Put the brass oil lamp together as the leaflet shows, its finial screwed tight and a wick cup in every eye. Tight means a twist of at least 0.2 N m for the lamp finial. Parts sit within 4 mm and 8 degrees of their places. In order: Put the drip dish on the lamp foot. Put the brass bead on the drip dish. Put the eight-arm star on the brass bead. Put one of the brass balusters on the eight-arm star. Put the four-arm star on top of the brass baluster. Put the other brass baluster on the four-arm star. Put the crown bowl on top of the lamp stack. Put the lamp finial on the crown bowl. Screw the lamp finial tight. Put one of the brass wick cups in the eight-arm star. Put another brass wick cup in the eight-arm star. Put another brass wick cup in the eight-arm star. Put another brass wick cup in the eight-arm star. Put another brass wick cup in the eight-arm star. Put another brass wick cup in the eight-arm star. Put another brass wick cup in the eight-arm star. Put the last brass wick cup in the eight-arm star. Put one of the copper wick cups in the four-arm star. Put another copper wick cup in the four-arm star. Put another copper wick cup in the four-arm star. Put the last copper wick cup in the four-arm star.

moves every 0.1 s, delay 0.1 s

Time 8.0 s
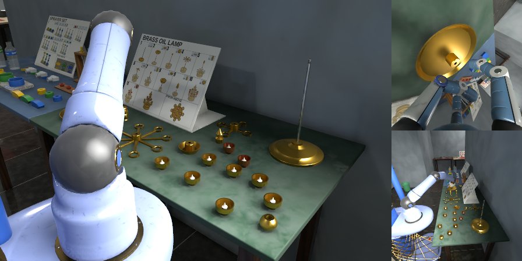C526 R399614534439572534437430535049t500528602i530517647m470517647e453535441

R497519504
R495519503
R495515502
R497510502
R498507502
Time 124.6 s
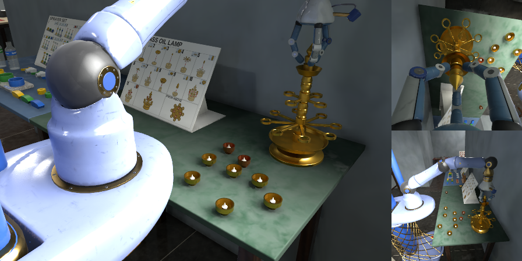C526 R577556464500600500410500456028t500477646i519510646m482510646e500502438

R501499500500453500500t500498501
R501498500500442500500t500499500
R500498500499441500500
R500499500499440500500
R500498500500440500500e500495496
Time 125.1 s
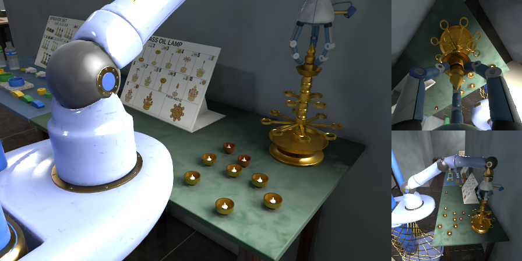C526 R577556464500600500469500405034t500475646i521512646m479512647e501499435

R501499499500440500500
R501499500500440500500
R501498500500440500500
R500498500500440500500
R500499500499441500500
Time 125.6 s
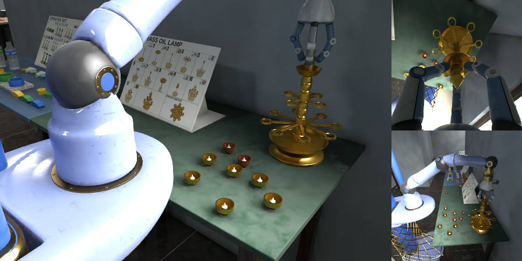C526 R577555464500600500572500430034t500475646i521512646m479512647e502496432

R500499500499441500500e503497496
R500499500499440501500
R500499499499440501500
R501498499500440500500
R500499500500440500500
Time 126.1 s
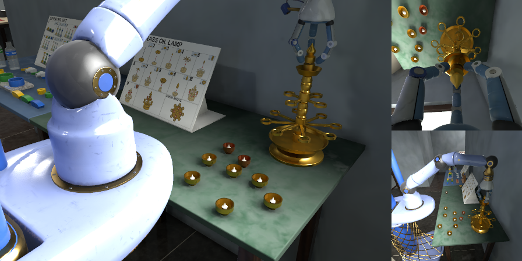C526 R577555464500600500594500534034t500475646i521512646m479512647e504494429

R500499500499440500500e503498496
R500499500499441500500
R500499500499441500500
R501499499499440500500
R501499500499440500500
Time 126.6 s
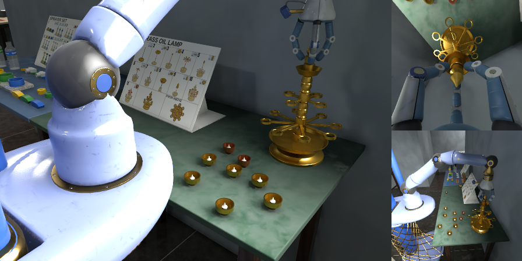C526 R577555464500600500512500599034t500475646i521512646m479512647e505491426

R500499500500440501500
R500498500500440501500
R501498499499441500500e502499496
R500499500499441499500
R500499500500444500500
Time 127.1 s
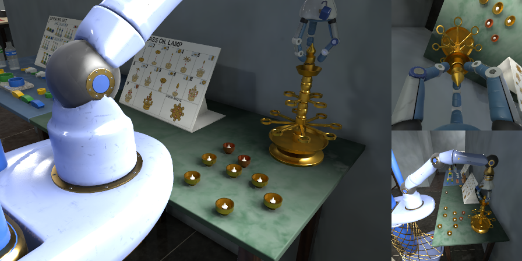C526 R578554464500600500416500554034t500475646i521512646m479512647e508491422

R501499499500465500500
R500500500500487500500
hold
hold
Rt500502500i498499500m502499500
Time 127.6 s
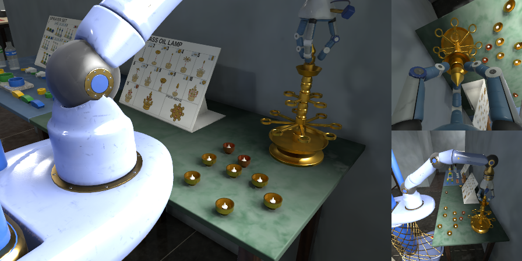C526 R577554464500600500400500503034t500475646i521512646m479512647e509490420

Rt500505500i496498500m504498500
hold
Rt500505500i496498500m504498500
Rt500504500i496498500m501500500
Rt500507497i491495495m510494495
Rt500515492i480488488m521488487
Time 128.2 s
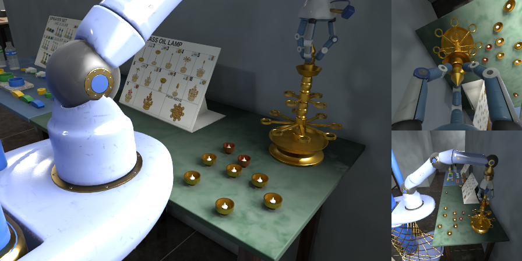C526 R577554464500600500400500503025t500481647i518510647m482511647e509490420

Rt500519489i475485483m527484482
R500499500500504500500i476486484m526485483
R500498500500525500500t500518489i474486482m527485481
R500498500500547500500t500519489i473486481m527484481
R500498500501557499500t500520488i471486479m528483479
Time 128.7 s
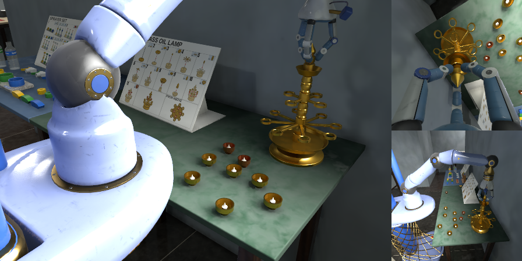C526 R577554464500600500402500519020t500484645i517508645m484510646e509490421

R500497500501559499500t500521487i469485477m529481477
R500497500501559500500t500522487i468486477
R500497501501559500500e496504509
R500497501501560500500
R501497501500560500500
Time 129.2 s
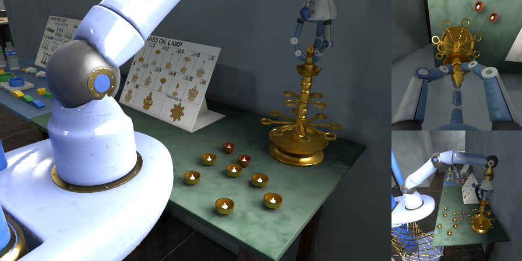C526 R577555464500600500470500595019t500484645i517507645m485510645e506491424

R501497501500560500500
R501497501501559499500i467488477m528482478
R501497501501559499500
R501497501501560499500
R502497500500560499500e497506508
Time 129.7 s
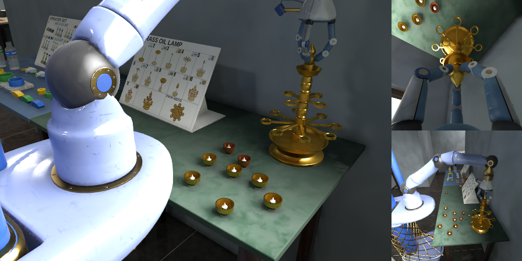C526 R577555464499600500572500569019t500484645i516507645m484509645e505493427

R502497500500560499500i468489478
R502497500501560499500
R502497499501559499500
R502497499501559499500
R501497499500560499500e498506507
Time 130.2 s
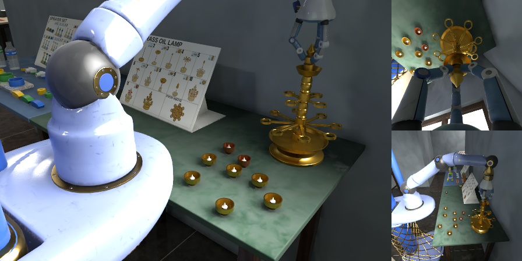C526 R577555464499600500594501466019t500484645i515508645m483508645e503495431

R501497499500560500500
R501498498500560500500
R500497498501560499500i471487479m531484478
R500497498500560499500
R499498498500559499500m532484477e497506508
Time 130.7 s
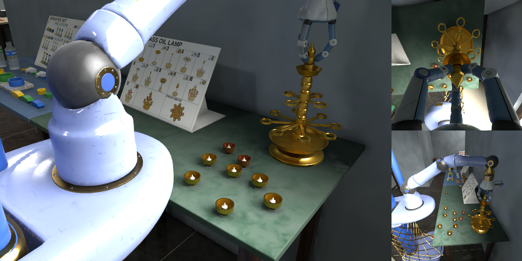C526 R578555464499600500511500401019t500484645i514509645m483508645e502498433

R499498499500559500500
R499498499500560500500
R499498499500556500500
R498497500500535499500
hold
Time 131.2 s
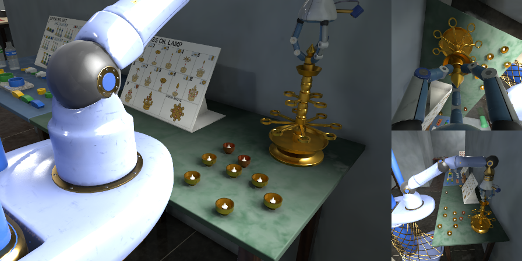C526 R578555464500600500417500444019t500484645i515509645m483508645e502501436

R499498500500502500500
hold
hold
Rt500517490i476489485m525488484
Rt500506497i491496496m509495496
Rt500499500i501500500m500500501
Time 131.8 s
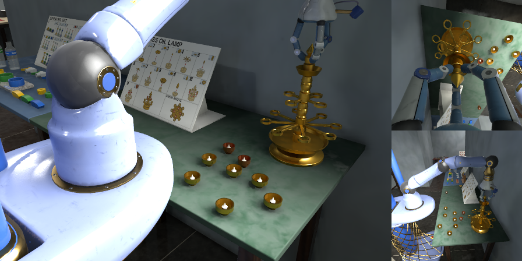C526 R578555464500600500411500454019t500484645i515509645m483509645e501501436

Rt500499500i501501500m499500500
Rt500499500i501501500m499501500
R499499500t500499499i501501499m498501499
Rt500498499i501501499m498502499
Ri501501499
R500499500500496500500t500499500m499501500
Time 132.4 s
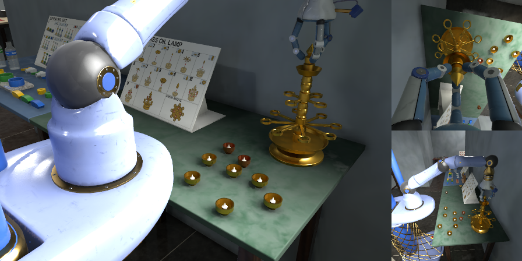C526 R578554464500600500412500453027t500480645i519510646m480510646e501501436

R500500500500475500500
R500500500500453500500
R500499499499442500500e501497498
R500499499499440500500t500499501i501501501
R500500500500440500500t500498501m500501501
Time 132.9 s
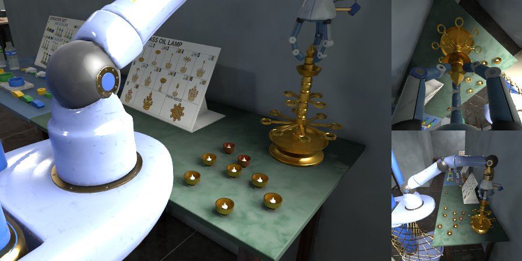C526 R578554464500600500452500412029t500479645i519511645m479511646e501499435

R500500500500440500500t500498501i502501501
R500499499499440500500t500498501m499501501
R500499500499441500500
R500499500500441500500t500498500e502496497
R500500499500440501500t500499500
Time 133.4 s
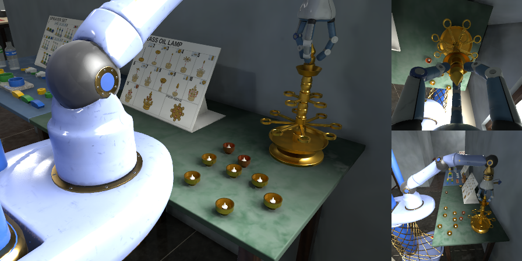C526 R577554464500600500557500418032t500476646i521512646m479512647e502496432

R500500500499440501500
R501499500499440500500
R500499500500440500500
R500500499500440500500
R500500500500440500500
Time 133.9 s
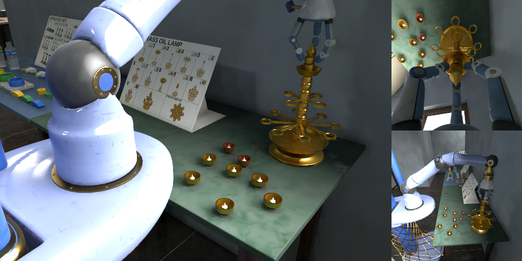C526 R577554464500600500599500515033t500475646i521512646m478512647e504494429

R500500500499441500500e502498496
R500499500499441500500
R500499500499440500500
R500499499499440500500
R500500500499440500500
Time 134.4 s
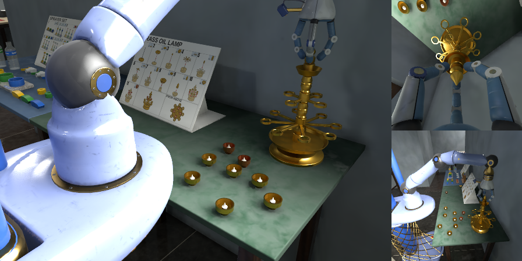C526 R577554464500600500530500595033t500475646i521512646m478512647e505492426

R500500500499440500500
R500500500500440500500
R500500499500441500500e503498496
R500500499499441500500
R499500500499440500500
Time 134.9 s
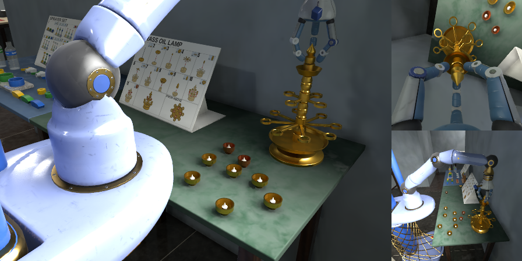C526 R577554464500600501428500569033t500475646i521512646m478512647e507490422

R500499500499444500500
R500499500500465500500
R500500501500487500500
hold
hold
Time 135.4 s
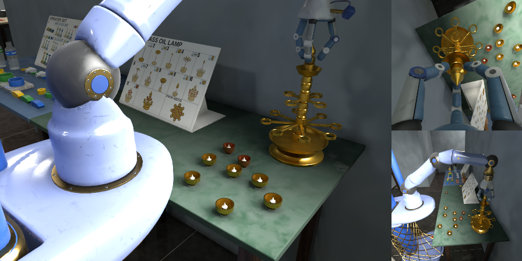C526 R577554464500600500400500500033t500475646i521512646m478512647e509490420

Rt500502500i499499501m503499500
Rt500505500i497498501m505498500
Ri496498500
Rt500505500i495497500m505497500
Rt500502499i496498498m504498498
Rt500511494i484491491m516491491
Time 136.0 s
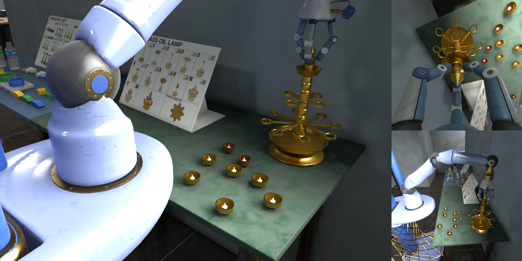C526 R577554464500600500400500500025t500481647i518510647m482510647e509490420

Rt500518490i476487484m524486484
R500499499t500518490i475486483m525486483
R500498499500504500500t500517491i476486484m524486484
R500498499500525500500t500518490i474486483m526486483
R500498499500547500500i474486482m526485482
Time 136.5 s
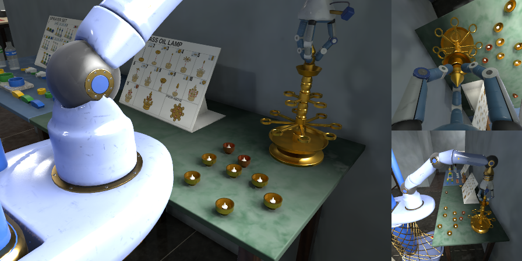C526 R577555464500600500400500507020t500483645i516509645m484509645e509490420

R499497499501557500500t500522487i470484478m529483478
R499497499501559500500t500524485i467482474m532482474
R500497500500560500500t500527483i464481471m535480471e495504509
R499497500500560500500
R499497500500559499500
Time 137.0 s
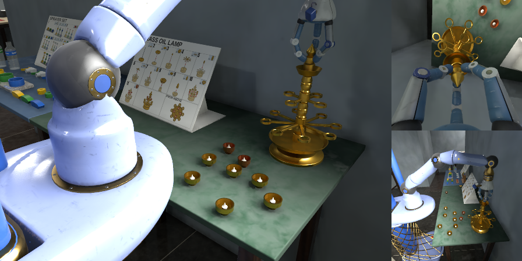C526 R577555464499600500457500590019t500483645i517508645m486508645e507491423

R499497500501559500500m533481472
R499497500501559500500
R499497500500559500500
R499497500500560500500
R500497501501560499500e495505509
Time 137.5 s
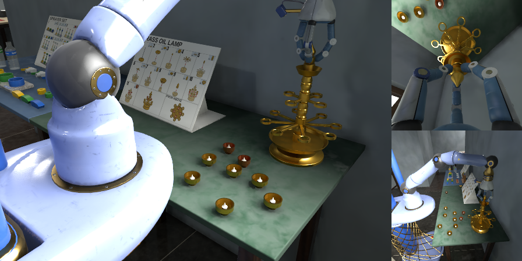C526 R577555464499600500561501579019t500483645i516508645m485508645e505492427

R500497501501560499500t500526484i465482472m533482473
R500497501500559500500
R500497501500559500500
R500497501501559499500
R500497500501560499500
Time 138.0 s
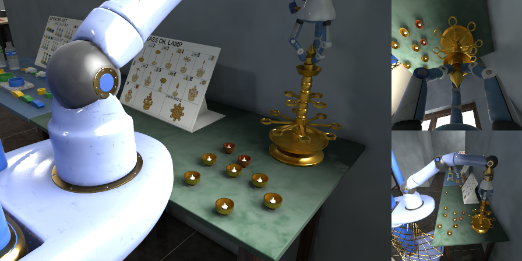C526 R577555464500600500598500480019t500483645i516508645m485508645e503495430

R500497500501560500500
R500497500500559500500e498507507
R500497500500559499500
R500497500500560499500i465483473m533483474
R500497500501560500500
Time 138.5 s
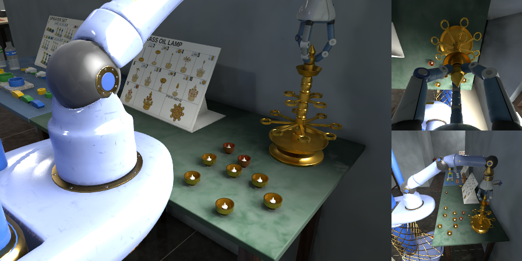C526 R577555464500600500526500404019t500483645i516508645m485508645e502497434

R500497500501560500500
R500498499500560499500
R500498499500559499500e498507506
R499497499500555500500
R499497499500535500500t500524485i466482473m532483475
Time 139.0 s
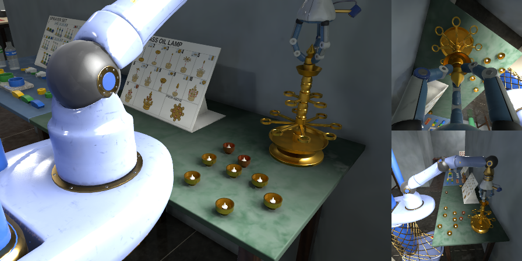C526 R577555464500600500426500433019t500483645i516508645m485508645e501500436

R499497499500513500500
Rt500522487i468484476m530485478
Rt500524486i466484475m531484477
Rt500519489i472487481m526487483
Rt500507497i490495495m510495495
Rt500499500i501500500m499500500
Rt500499500
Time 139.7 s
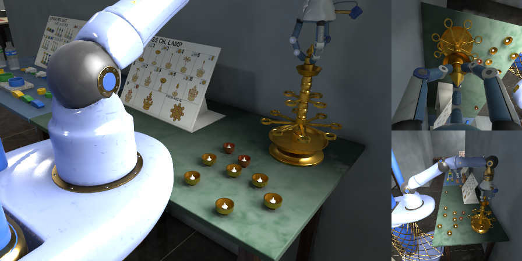C526 R577555464499600500413499450020t500483645i517508646m485508645e501501437

Rt500499500i501501500m499501500
Rt500499499i501501499m499501499
Rt500499499
Ri501501500
R500500500500496500500t500500499
R500500500500476500500
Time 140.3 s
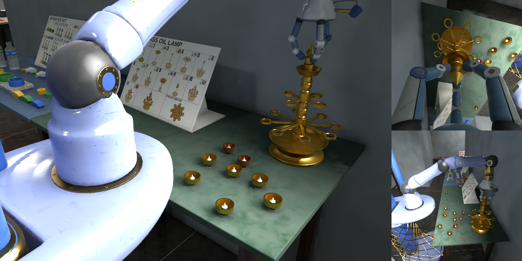C526 R577554464500600500414500450027t500478645i520509645m482510645e501501436

R500500500500453500500
R500500499500442500500t500500501m498501501
R500500499500440500500i500501500e500496498
R500499499500440500500t500499501i501501500m498502501
R500499500500440500500
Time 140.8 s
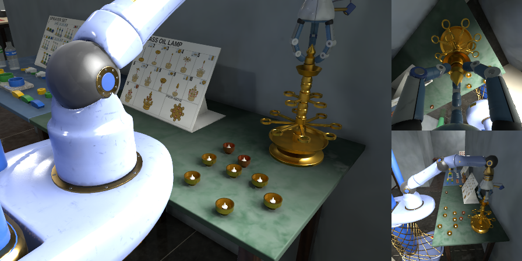C526 R577554464500600500476500403028t500478645i520510646m481510646e501499435

R500499500499441500500i501501500m499501500
R500500500499441500500t500498501m498501501
R500500500500440500500t500498501i500501501
R500499499500440500500t500498501
R500499499499440500500e502497496
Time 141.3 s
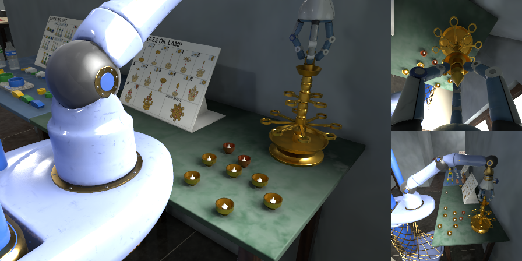C526 R577555464500600500576500435032t500477646i521511646m479512647e502496432

R500500500499440500500t500499500i500501500
R500500500499440500500
R501499499500440501500
R500499499500440501500
R500500500499441500500
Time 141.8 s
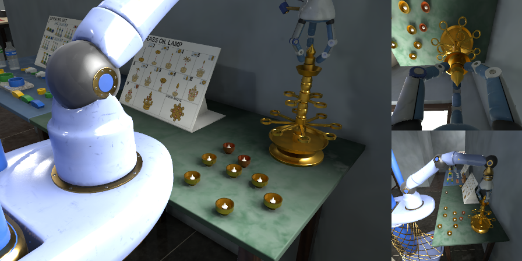C526 R577554464500600500592500540034t500475646i521513647m479512647e504493429

R500499500499441500500e502497496
R500499500499440500500
R500500500500440500500
R500500500500440500500
R500499499499440500500
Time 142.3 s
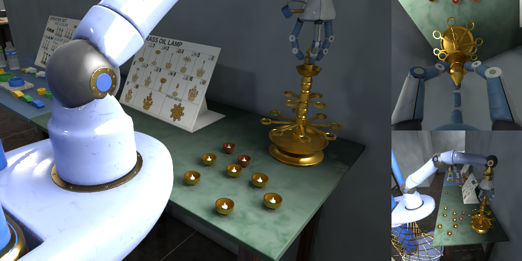C526 R577554464500600500504500600034t500475646i521513647m479512647e505491425

R500499500499440500500
R500500500499441500500e503499496
R500500499499441500500
R500500500499440500500
R500500500500444500500
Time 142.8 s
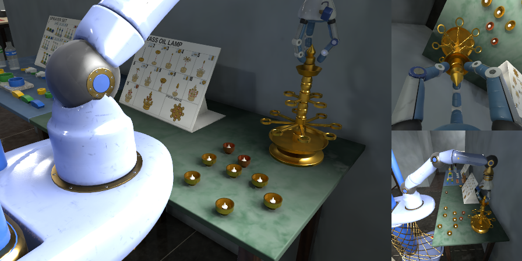C526 R577554464500600500412500548034t500475646i521513647m479512647e507490422

R500500499500465500500
R500499499500487500500
R500499500
hold
Rt500502500i498498500m503498500
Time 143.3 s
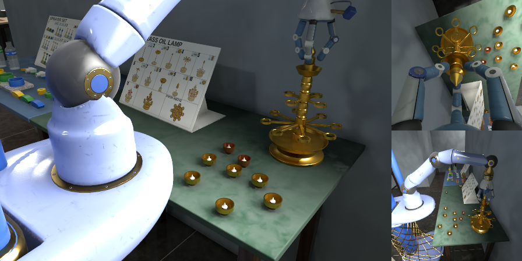C526 R577554464500600500400500496034t500475646i521513647m479512647e509489420

Rt500504500i496497500m505497500
Rt500504500i496497500
Rt500504500i495497500m502499500
Rt500504500m500500499
Rt500507497i491495495m511494494
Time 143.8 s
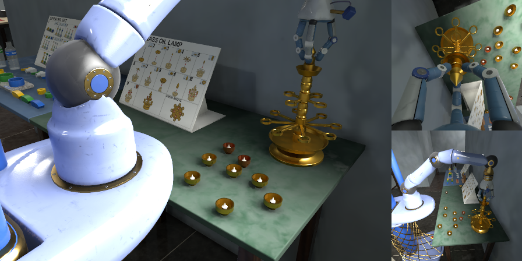C526 R577554464500600500400500496025t500480647i517510647m482511647e508489420

Rt500514493i482489489m522487488
Rt500517491i478487485m526485484
R500499500500504500500m524486485
R500498500500525500500i480489487m523486486
R500498500501547500500t500518490i477488485m525485484
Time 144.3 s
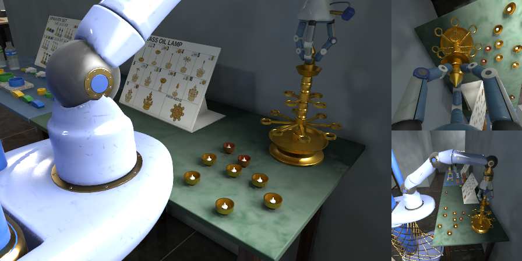C526 R577555464500600500400500503020t500482646i515508645m484510646e508489420

R500498499501557500500t500520488i474487482m526482481
R500498499500559500500t500522486i471486479m528480478e494503509
R500498499500560500500t500522487m528479478
R500498500500560499500t500523487i470485478m529478477
R501497499500560499500t500524485i469484476m530477475
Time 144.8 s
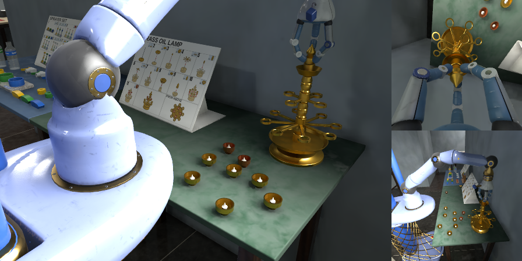C526 R577555464499600500454500589019t500482645i515508645m485511646e506490423

R501497499500560500500t500525485i468484476
R500497499501559500500
R500497498501559499500
R500497498500560500500e496506509
R500497498500560500500t500524485i468485476m529477475
